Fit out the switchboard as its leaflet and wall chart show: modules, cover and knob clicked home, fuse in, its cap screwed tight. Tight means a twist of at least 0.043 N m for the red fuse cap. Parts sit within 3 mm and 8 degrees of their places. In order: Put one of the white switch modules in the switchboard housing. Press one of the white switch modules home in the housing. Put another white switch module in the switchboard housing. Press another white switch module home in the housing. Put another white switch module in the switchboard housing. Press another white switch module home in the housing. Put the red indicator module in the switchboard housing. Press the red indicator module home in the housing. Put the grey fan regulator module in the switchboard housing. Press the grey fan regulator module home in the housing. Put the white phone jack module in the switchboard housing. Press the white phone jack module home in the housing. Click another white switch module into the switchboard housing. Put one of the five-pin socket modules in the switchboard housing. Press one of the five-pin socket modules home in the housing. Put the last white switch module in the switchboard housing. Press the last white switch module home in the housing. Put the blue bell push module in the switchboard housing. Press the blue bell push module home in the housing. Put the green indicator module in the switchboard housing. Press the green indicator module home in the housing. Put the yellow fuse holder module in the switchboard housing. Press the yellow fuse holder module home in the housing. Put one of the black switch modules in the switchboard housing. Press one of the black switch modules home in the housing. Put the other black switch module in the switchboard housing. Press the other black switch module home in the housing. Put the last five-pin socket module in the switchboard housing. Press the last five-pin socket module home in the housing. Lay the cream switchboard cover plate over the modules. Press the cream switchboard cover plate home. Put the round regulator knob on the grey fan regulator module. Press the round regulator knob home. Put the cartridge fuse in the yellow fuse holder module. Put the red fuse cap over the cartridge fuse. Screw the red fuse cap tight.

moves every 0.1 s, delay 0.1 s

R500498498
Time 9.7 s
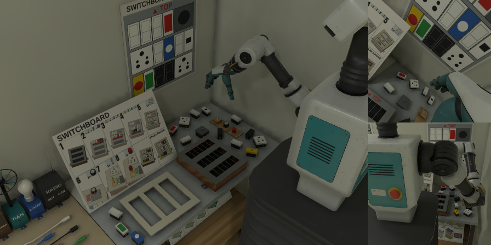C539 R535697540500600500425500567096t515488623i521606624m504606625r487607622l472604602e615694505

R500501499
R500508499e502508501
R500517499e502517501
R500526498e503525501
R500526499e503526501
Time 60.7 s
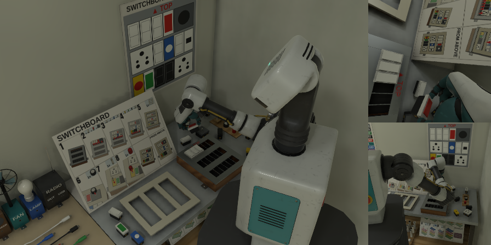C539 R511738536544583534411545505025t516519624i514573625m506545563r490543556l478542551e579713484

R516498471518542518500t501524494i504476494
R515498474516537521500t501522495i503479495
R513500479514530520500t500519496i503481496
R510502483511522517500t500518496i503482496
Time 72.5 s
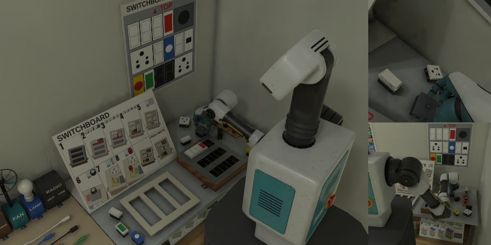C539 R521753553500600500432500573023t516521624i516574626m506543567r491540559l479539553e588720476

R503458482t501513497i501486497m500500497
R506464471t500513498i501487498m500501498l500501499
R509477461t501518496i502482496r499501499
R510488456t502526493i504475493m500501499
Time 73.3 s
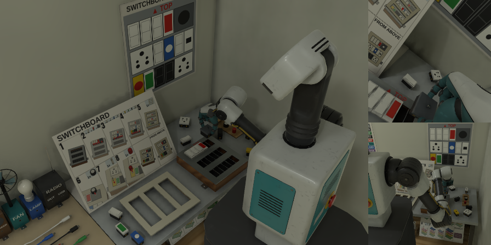C539 R526738530499600500432499573024t516520624i515574625m506545563r490543556l478542551e597725464

R501507494t502528492
R500504498t502526493i505474493
Rt501524494i504475494
Rt501521495i503478495
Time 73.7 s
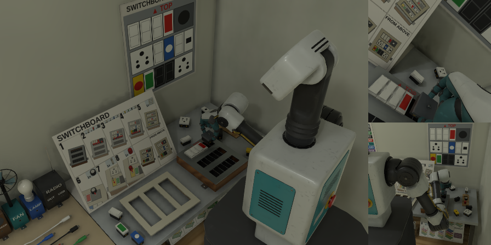C539 R526740527500600500432500573024t516520624i515574625m506545563r490543556l478542551e598726462

Rt501520495i502479495
Rt501518496i503481496
R499500499
R499502499501500499500t500520496i502479495
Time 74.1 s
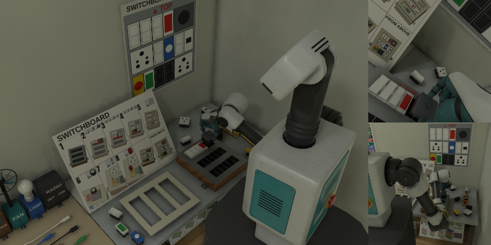C539 R526740527500600500432500573024t515520624i515574626m506545563r490543556l478542551e598726462

R499504499t501523495i502477494
R499505499t502524494i503476493
R499505499i503476494
R498504498t502523494
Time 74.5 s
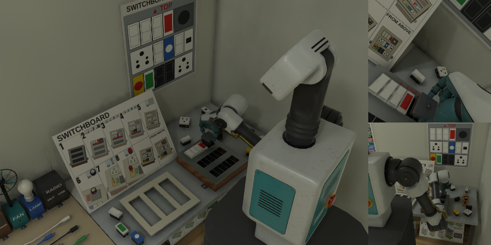C539 R526742527500600501432500573024t514520624i515574625m506545563r490543556l478542551e597727461

R498504498t502525493i502475493
R499504498
R500504498t502523494i503476494
R500505499
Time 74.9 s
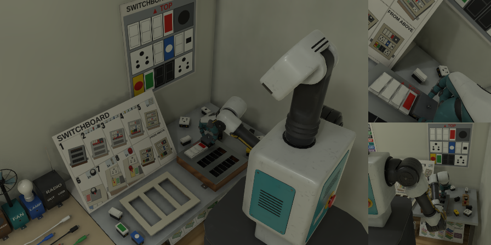C539 R526745527500600501432500573024t514520624i514574625m506545563r490543556l478542551e596727459

R500505499t502522495i504478495
R500505499
R500506499
Rt502524494i502476494
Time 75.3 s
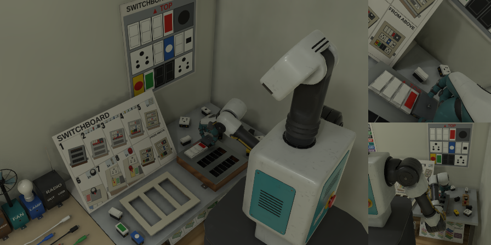C539 R526746527500600501432500573024t515520624i516574626m506545563r490543556l478542551e597727459

Rt502525493i502475493
hold
Rt502524494
Rt502522495i502478495
Rt501510498i501490498
R499498499t500499500i500501500
Rt500497500i500502500
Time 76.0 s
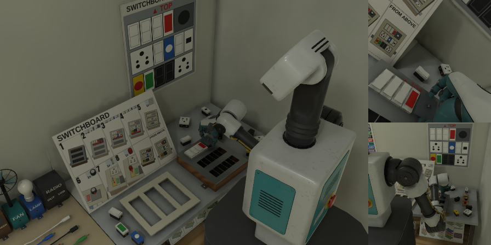C539 R526748527500600501432500573026t515519624i516575625m506545563r490543556l478542551e597728458

R499496499t500496500i500504500
R500491499t500493500i500507500m500499504r500498502l500499502
R500484499t500502500i499498500m500499512r500497510l501497508
R499485499t500513500i499488500
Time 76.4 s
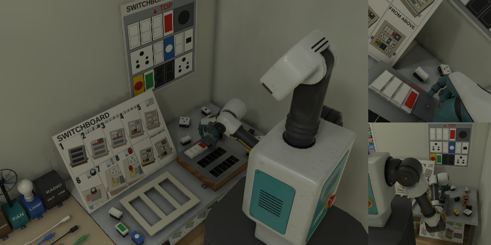C539 R526746527500600501432500573033t514514624i515581626m506544565r490541558l478541552e597728459

R499492499t501513500i500488500
R499498500t501502500i501496500
R500500500t501514497i502485496m500500498r500501499l500501499
R500500500t500503500i500495500m499500500r500501500l500500501
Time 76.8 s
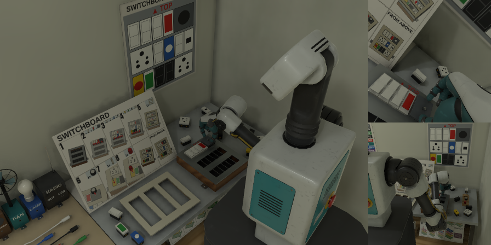C539 R526743527500600500432500573017t515525624i515569626m507544574r490540566l479539559e596727460

R500500499l500500501
R500500499t501509497i501491497m500500499r500500499l501500500
R499500500t500499500i500501500m500500501r500500501l501500500
R499500500m500500501
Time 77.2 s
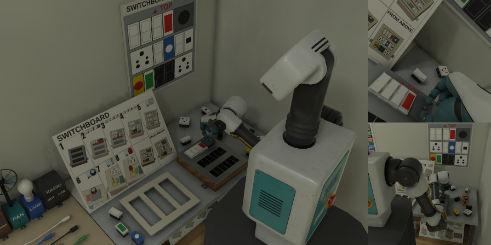C539 R526744527500600501432500573000t516535622i516558623m506543573r490541565l479539559e596727460

R499500500i499507502m500500501r500500501
R500504499
R500508499
R500510499
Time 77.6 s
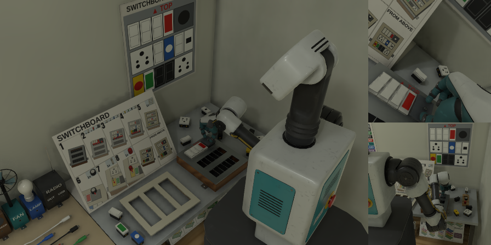C539 R526745527500600501432500573009t515529624i516564625m506543575r490541566l479539560e596727460

R500511499
R501511499
Rt499500501i499502501
Rt500503500i500497500m500500499r500500499
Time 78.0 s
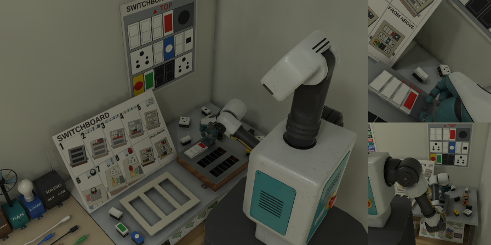C539 R526747527500600501432499573009t515529624i515564625m506543574r490540566l479539560e597727459

Rt501508498i501492498m500500497r500500497l500500498
Rt501509498m500500497l500500497
R500504499t501507498i501493498l501500498
R501496499t500495501i500503500l501500500
R501489502t499484501i499515501m500500502r500500502l500500502
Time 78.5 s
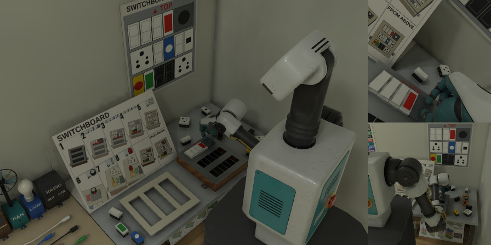C539 R525747528500600501432499573001t516535623i516560624m506544571r490540563l479539557e597727459

R500482512t499478501i499521501
R499482522500501500500t499483501i499516501m500500502r500500502
R499489534l500500501
R500495543500502500500m500500501
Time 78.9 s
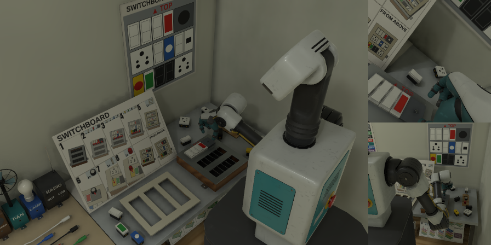C539 R526742532500600501432500573031t515515624i515579625m506543573r490540565l479539559e597725465

R500498550500502500500
R500498554500502500500
R500497557501502500500
R501497558501503500500
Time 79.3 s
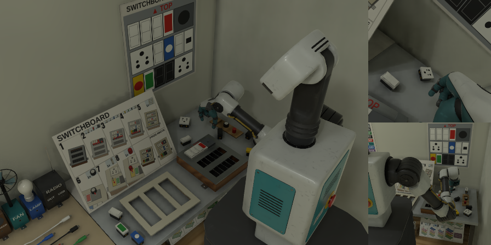C539 R526742551501600499434501575035t515512625i515581626m506543574r490540566l479539560e594718478

R501498558
R501498555501502500500
R500498550501502500500
R500500543
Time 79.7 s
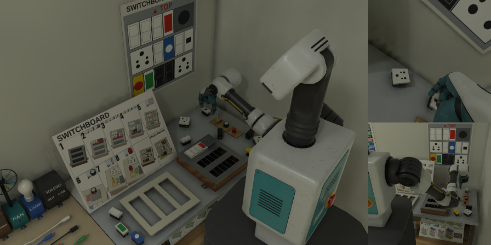C539 R527741577501600499436501577035t515512625i515581626m506543574r490540566l479539560e580706493

R500507535501501500500
R500514525502501500500
R500518512
R500516503
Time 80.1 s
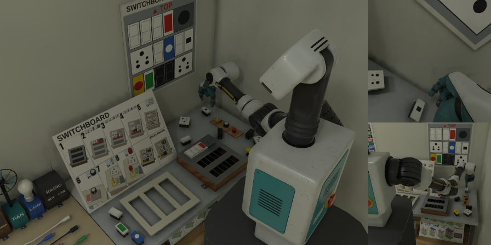C539 R527745590500600499437501578035t515512625i515581626m506543574r490540566l479539560e572698498

R500509499
hold
hold
R500499497500500500500
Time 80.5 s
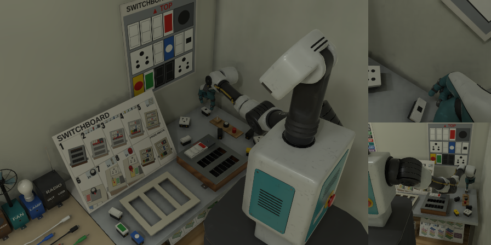C539 R527749592500600500437500578035t515512625i515581626m506543574r490540566l479539560e570696498

hold
R500499498
R499501498
R498504498500499500500
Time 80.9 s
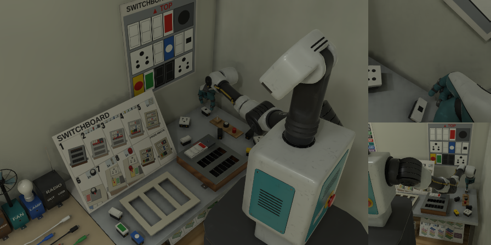C539 R527750592500600500437500578035t515512625i515581626m506543574r490540566l479539560e570696498

R499508498
R500510498
R500509498
R500506498t500506500i500495500
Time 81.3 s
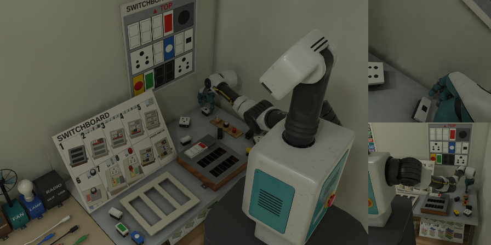C539 R526754591501600500437500577035t515512625i515581626m506543574r490540566l479539560e568696498

R500502498
R501501498t500505500i500495500
Rt500505500i500494500
hold
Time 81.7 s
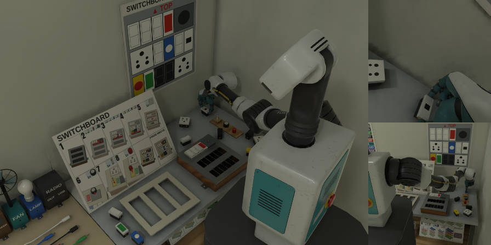C539 R526756592500600500437500578027t515517625i515576626m506543574r490540566l479539560e567695498

Rt501511498i502488498m500500499l500500499
Rt503528492i504472491m500500497r500500497l500500498
Rt504539486i506461485l501500497
Rt503535488i504466487m500500497r500500497l501501497
Rt503534489i505467488m500500497r500500497
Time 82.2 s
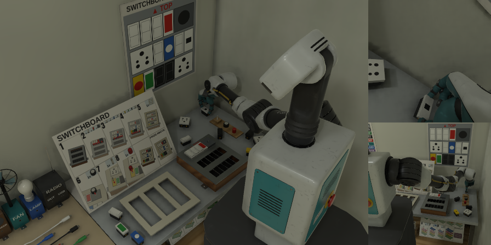C539 R526756592500600500437500578024t515520624i515573625m506544572r490540564l479539558e567695498

Rt502530491i505470491m500500497r500500497l501501498
Rt501525493i504475493m500500497r500500497l500500498
R500497497t501519496i504480496m500500497r500500497l500500498
Rt500514497i503485497m500500497l500500498
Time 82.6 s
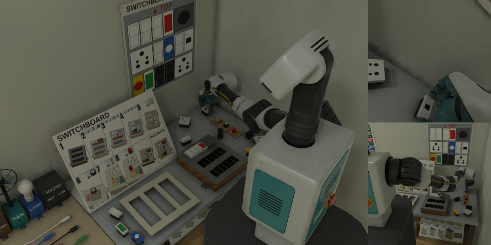C539 R526756592500600500437500578024t515520624i514573625m506544568r490540560l479540554e567695498

Rt500511498i502488498m500500497r500501497l500501498
Rm500500497l500501498
Rt501515497i502485497m500501498
Rt501522495i502478494r500502499l500501499
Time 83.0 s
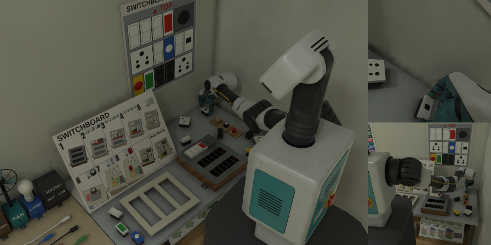C539 R526756591500600500437500578025t515519624i515574626m506544564r490541557l478541552e567695498

R501490497t502525494i503475493
R501480497t502526493i503474492
R502467494i503475493
R502457489i503475493
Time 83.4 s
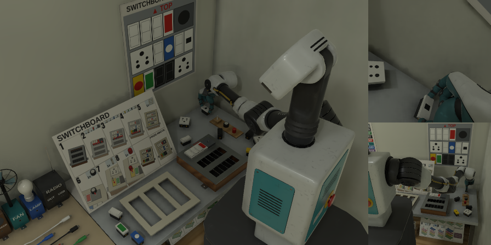C539 R526752591500600500437500578024t515519624i515573625m506545563r490543556l478542551e570698497

R504459479t502525494
R505468468t502524494i504476493
R507481457499499500500t502522495i503478494
R508491450499498500500t502521495i503479495
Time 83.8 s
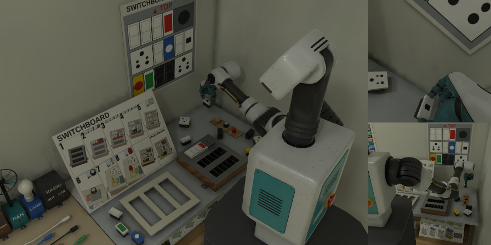C539 R528739584501600501437500578024t515519624i515573625m506545563r490543556l478542551e579703495

R510497444499498500500
R510499439499498500500t502520495i503480495
R511499436499498500500i502479495
R511499436499498500500t502522495i502478494
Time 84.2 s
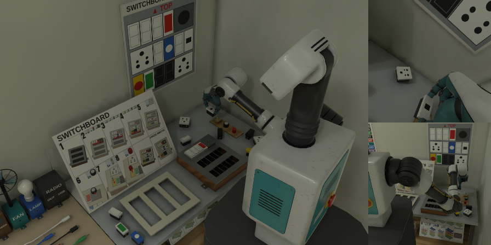C539 R532737560501600501435500576025t515519624i516573625m506545563r490543556l478542551e601713483

R511499437499498500500t502526494i503475493
R510499438
R509499441499498500500t502525494
R508499447t502524494i503476493
